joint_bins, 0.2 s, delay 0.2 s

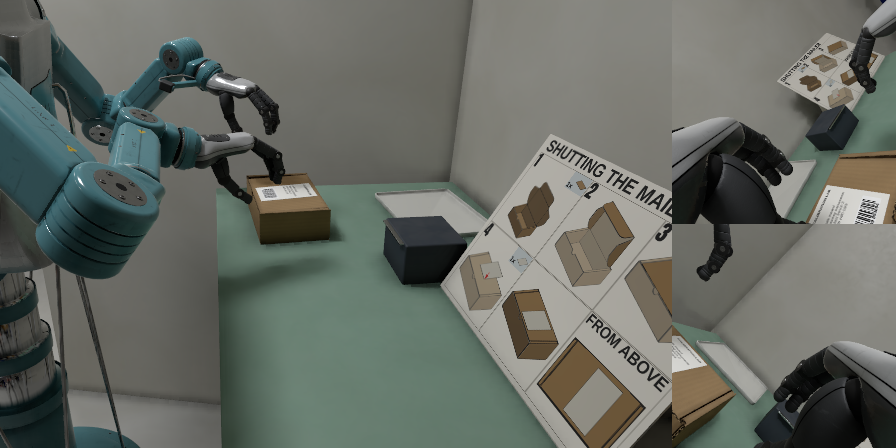R joints 55 46 -81 137 -13 -80 80, 456 -108 143, 54 10 -84, 82 16 54, 43, tips 15 18 125, 21 76 126, 4 76 125. L joints 29 29 -22 127 39 -68 7, 487 105 179, 33 -26 -91, -71 56 -42, 51, tips 15 -14 125, 21 -80 126, 4 -80 126. Torso joints 337. Base. Camera 298 -1008 476, 29 87 -40, 95 -30 4

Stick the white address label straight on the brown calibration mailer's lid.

128 128 128 128 128 128 128 160 128 128 128 128 128 128 128 128 128 128 128 128 128 128 128 128 160 128 128 128 128 128 128 128 128 128 128 128 128 128
